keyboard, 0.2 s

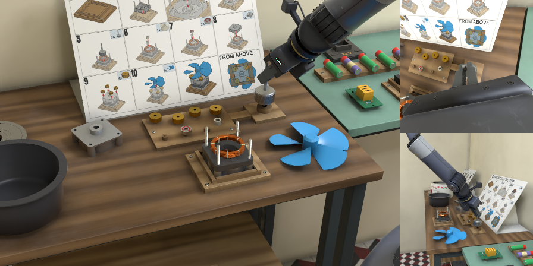R 147 677 1213, -46 77 44, 68 -1 73, 7. Base. Camera 772, 1 56 83, 100 -1 0

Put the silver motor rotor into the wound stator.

> a12 r32 s28 q3 x7
